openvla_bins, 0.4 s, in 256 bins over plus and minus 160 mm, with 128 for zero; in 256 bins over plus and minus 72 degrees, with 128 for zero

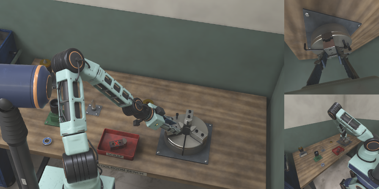R 143 146 1911, 65 34 68, -32 -69 65, 34. Base. Camera 1592, 3 -69 -72

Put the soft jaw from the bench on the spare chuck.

128 133 132 128 129 129 0 128 128 128
